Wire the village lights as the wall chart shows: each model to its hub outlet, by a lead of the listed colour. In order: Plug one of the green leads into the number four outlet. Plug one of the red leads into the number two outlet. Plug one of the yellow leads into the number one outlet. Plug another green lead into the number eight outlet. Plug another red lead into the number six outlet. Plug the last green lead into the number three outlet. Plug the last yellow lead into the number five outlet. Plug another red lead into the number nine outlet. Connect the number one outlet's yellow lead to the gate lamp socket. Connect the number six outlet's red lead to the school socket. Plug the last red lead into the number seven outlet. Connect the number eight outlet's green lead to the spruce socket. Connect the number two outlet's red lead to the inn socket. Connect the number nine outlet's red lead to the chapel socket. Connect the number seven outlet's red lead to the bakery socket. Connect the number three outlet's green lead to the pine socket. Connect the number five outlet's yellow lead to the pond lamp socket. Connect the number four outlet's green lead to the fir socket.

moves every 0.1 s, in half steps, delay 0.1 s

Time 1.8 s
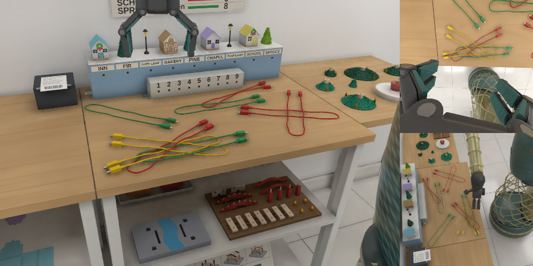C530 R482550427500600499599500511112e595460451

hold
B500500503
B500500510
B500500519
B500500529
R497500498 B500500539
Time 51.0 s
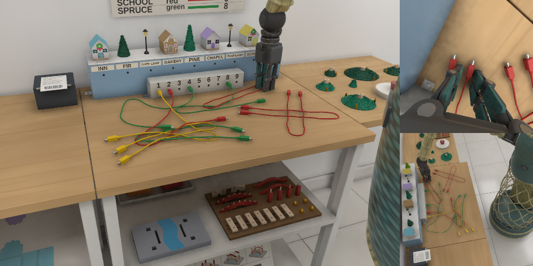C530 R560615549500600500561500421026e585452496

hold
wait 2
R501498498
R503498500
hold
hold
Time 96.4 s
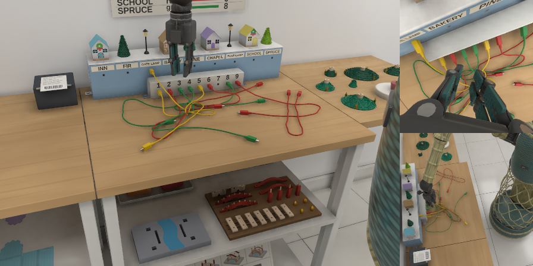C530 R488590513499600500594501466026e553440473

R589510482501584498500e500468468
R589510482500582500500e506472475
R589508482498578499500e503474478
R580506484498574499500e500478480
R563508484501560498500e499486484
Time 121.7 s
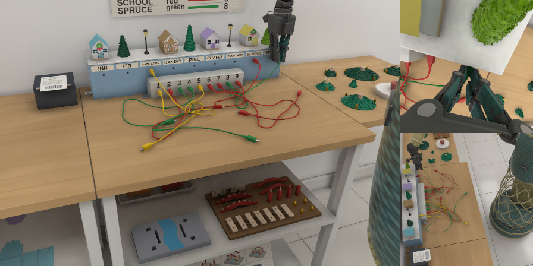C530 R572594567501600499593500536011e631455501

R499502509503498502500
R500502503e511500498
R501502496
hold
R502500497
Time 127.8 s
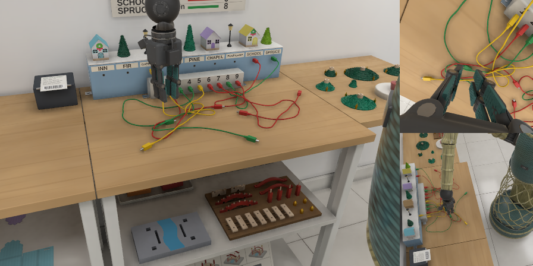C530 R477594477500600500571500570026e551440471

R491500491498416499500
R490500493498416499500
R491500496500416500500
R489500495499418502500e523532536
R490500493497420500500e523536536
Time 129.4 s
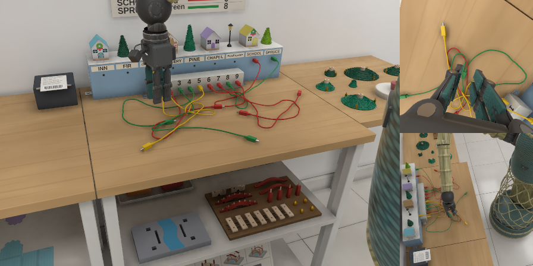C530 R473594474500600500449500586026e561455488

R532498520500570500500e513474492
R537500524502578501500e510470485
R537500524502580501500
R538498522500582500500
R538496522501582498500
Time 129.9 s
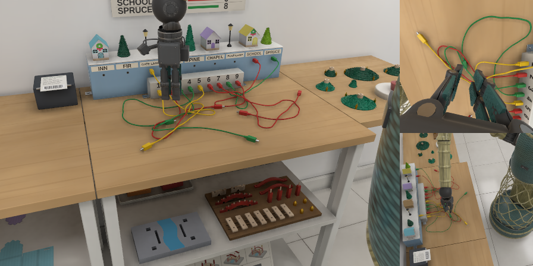C530 R482594480499600500512500599026e564447485

R540498523501582498500e497468476
R539500525501582498500e500472480
R539500525500582500500
R537500524500582500500
R538498522501582498500
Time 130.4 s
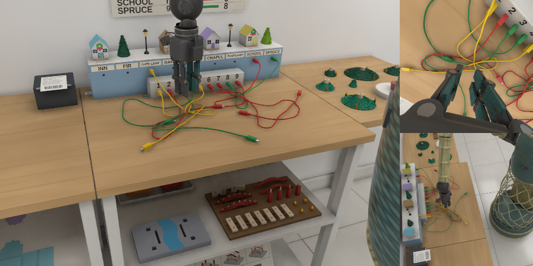C530 R493594487499600500578501562026e564439478

R537498521501580498500
R538498522501580498500e490480476
R537500524501582498500e492484480
R537500524500582500500e489484477
R537500524500580500500e486486478
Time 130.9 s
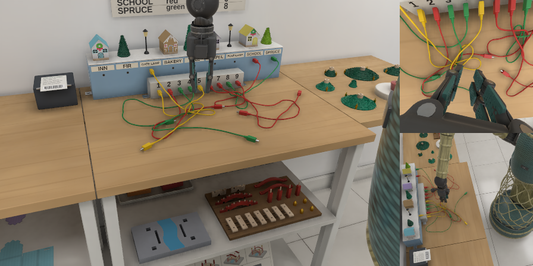C530 R503594494500600500599500489026e561432471

R538498522501580498500e486486478
R538498522501582498500e487490481
R537500524501582498500e487492484
R537500524501580498500
R535500523501576498500
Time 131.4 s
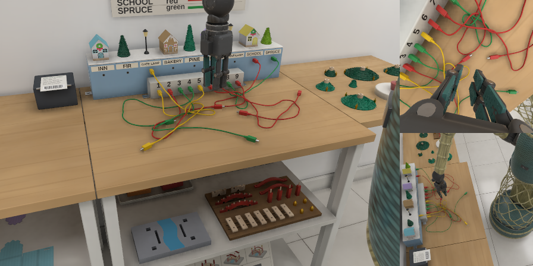C530 R513594501500600500564500423026e558429466

R533498519500572500500
R528498515500560500500
R521500512501544498500
R510500507501522498500
hold
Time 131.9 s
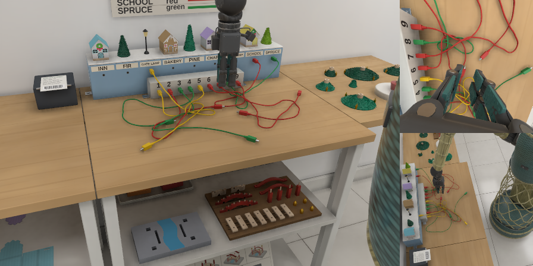C530 R521594506500600500509500400026e555428463

R503498500500500500500
R501500498
hold
hold
hold
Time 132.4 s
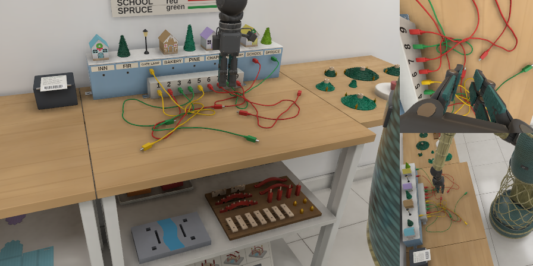C530 R521594506500600500506500400026e554428463

R498500499
hold
hold
hold
R488514499
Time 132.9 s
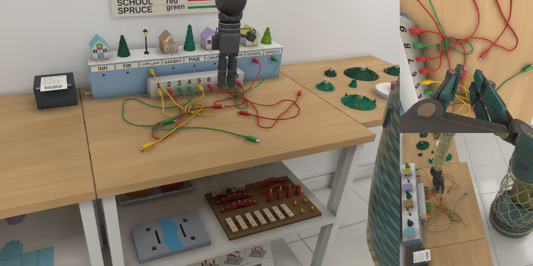C530 R521594506500600500506500400026e554429463

R477532498500498500500
R464550499500494500500
R458558500e464552519
R466558500502496501500e466552520
R476554500502496501500e473546517
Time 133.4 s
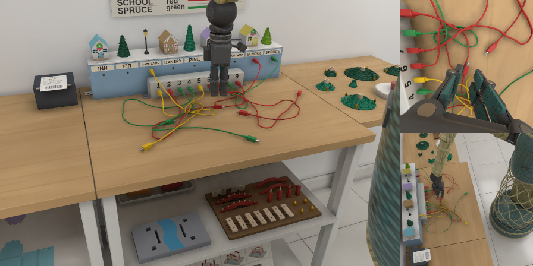C530 R514604506500600499509499400026e547437466

R487544498
R492534497
R497516498
hold
R500502500
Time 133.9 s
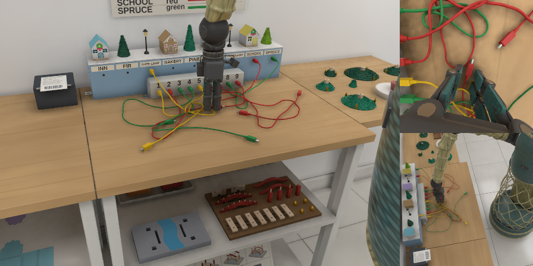C530 R511614506500600500510500401026e542446469

hold
R500500500500500500474
hold
hold
R500500500
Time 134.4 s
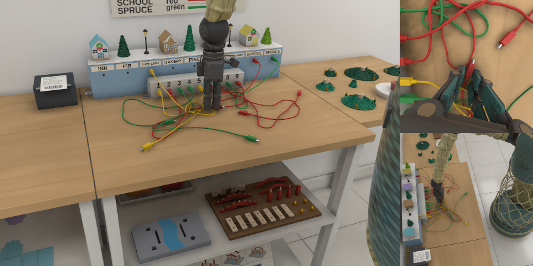C530 R510615506500600500510500401011e542446469

R502496501500498500500
R502478501500496500500
R500454500500490500500
R497430498500472500500
R491416496500456500500
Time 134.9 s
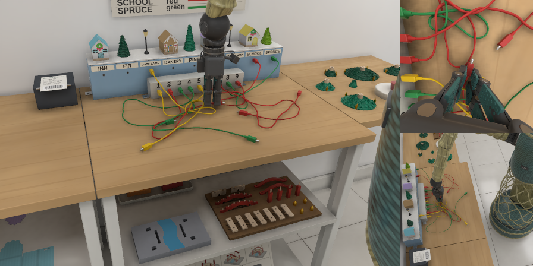C530 R511610506500600500514500401011e544442468

R467416494500446500500e538450485
R441428493498442499500e525466489
R417454492498440499500e502492494
R404478490500440500500e486516502
R398494489500442500500e476530510
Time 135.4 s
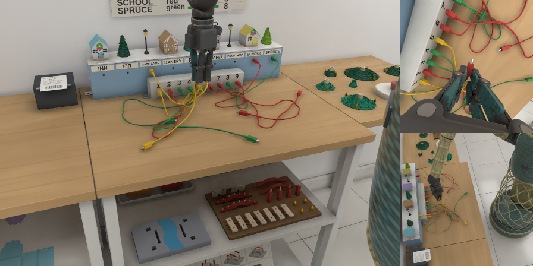C530 R499591504500600500560500420011e551432464

R395498489499442502500e474536513
R395500489499442502500e472540515
R396500487500442503500e472544515
R396498487500442503500e471546514
R394498486499440502500e467550511
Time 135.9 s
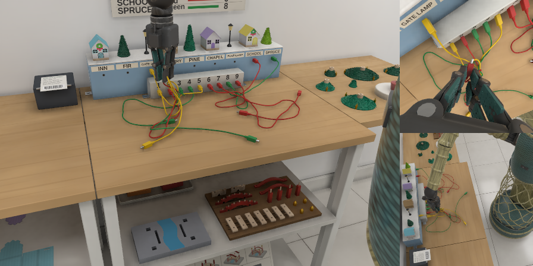C530 R471590501501600500593499463011e543442466

R395498489499440502500e465554512
R395502489500442503500e464558509
R400504495500444503500e463564508
R407508503499448502500e461570507
R425514513499462502500e465568507
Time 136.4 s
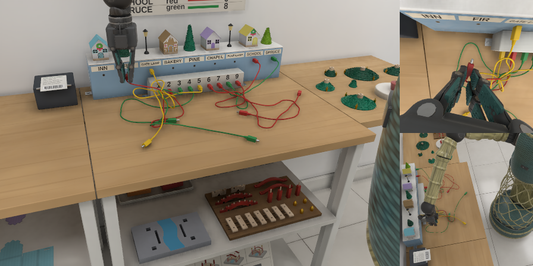C530 R443590498501600500598499518011e533458469

R445520522502478501500e472560505
R464520526
R478516524500498503500
R491510513
hold
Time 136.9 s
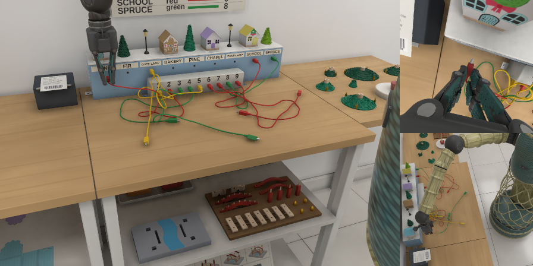C530 R429595504501600500593500537011e526473470

hold
hold
hold
R502500501
hold
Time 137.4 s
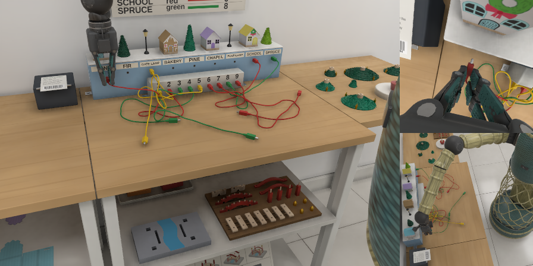C530 R429595505500600500593500537011e526474470

R502498501
hold
hold
hold
hold
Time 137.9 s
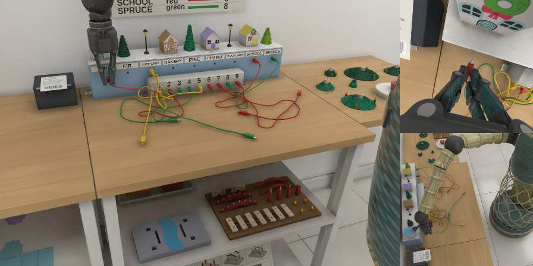C530 R429595505500600500593500537011e526473471

hold
R489498505
R481498513
R483500517
R489500519
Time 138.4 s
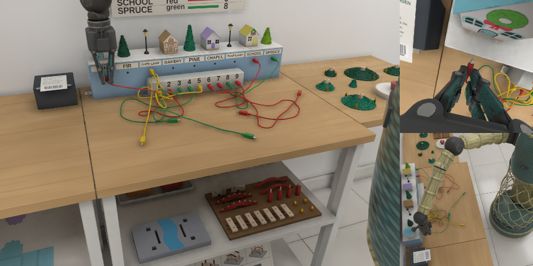C530 R427595506500600500593500537011e525476470

R490498520
R492498521
R492500519
R497500515
R500500503
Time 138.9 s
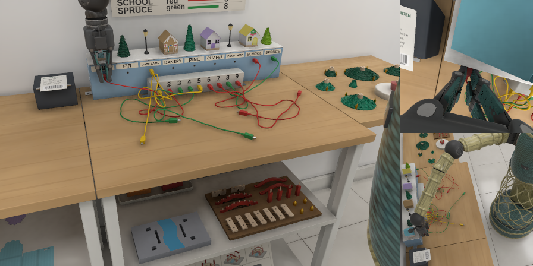C530 R425595510501600499593500536011e523480471

R501500498
R502500497
hold
hold
R501500496501500498515
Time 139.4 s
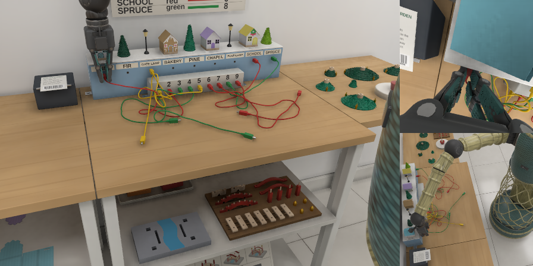C530 R426595510499600500593501537011e524479471

hold
R500498497
hold
R509490491
R522474476
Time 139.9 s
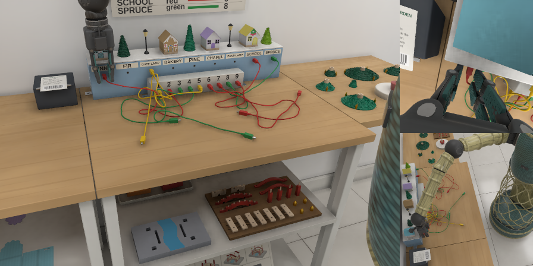C530 R426595510500600500593500537026e523479470

R546462466500496500500
R576464463500486500500e559418517
R599480472498478499500
R611496486498476499500
R613504492498474499500
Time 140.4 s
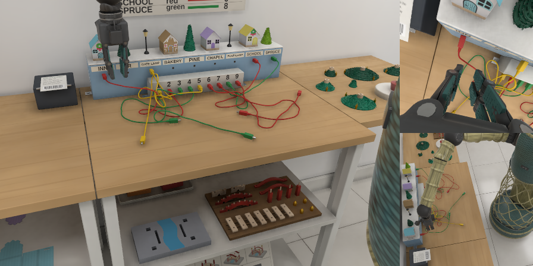C530 R441588502500600501589500545026e535461473

R613506492498474499500e579454534
R613506490498474499500e579462534
R613508492498472499500e577466530
R614508495500472497500e578470528
R614506495500474497500e579472524
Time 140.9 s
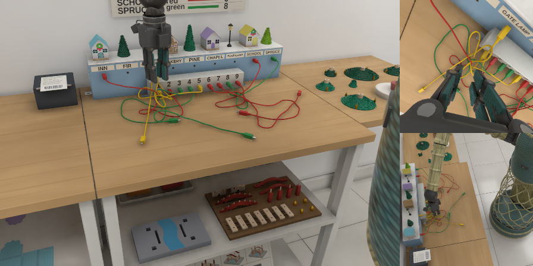C530 R471590501499600500575501566026e556448481

R613506492498474499500e578474521
R613506492498474499500e577478520
R612506491500474497500e578480518
R612508491500474497500
R609508492498474499500
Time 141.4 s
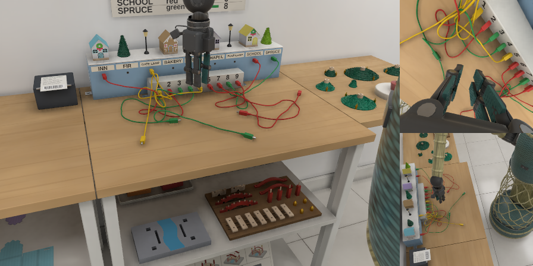C530 R502592499499600500557500582026e578441487

R606506492498474499500
R593504493500478497500e567488509
R578504494500482497500
R551504497501486498500
R524502500501494498500
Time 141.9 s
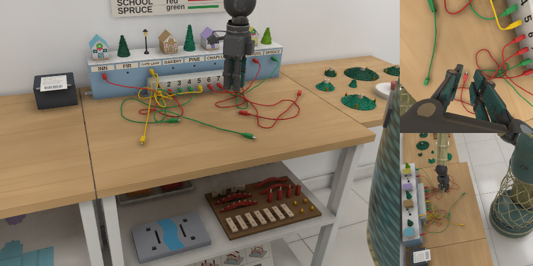C530 R528593498499600500538500593026e597437489

hold
hold
hold
hold
R498498499
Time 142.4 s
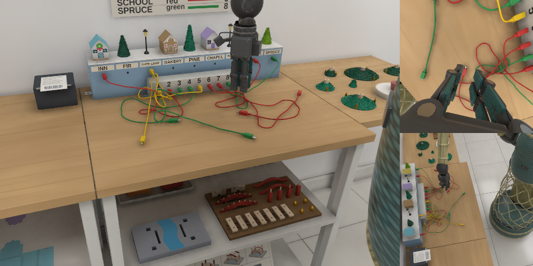C530 R532594498500600500535500594026e599436489

R497498498
R497498498
hold
hold
R509516494
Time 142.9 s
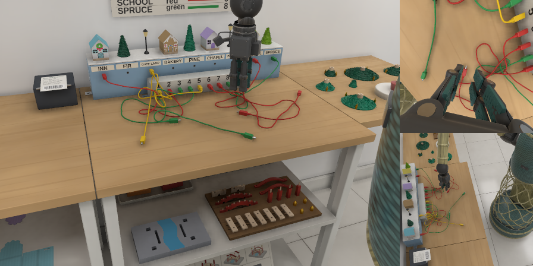C530 R531594498500600500535500594026e598436489

R521534491500498500500
R529550486e480518510
R532558486e470522511
R530560489500498500500e461522507
R521554491
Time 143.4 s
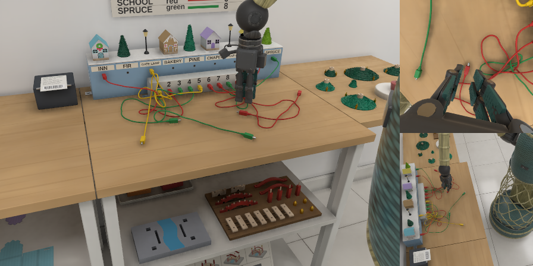C530 R537604496500600500534500594026e593440491

R512544494
R507532497
R503516500
hold
R498500499
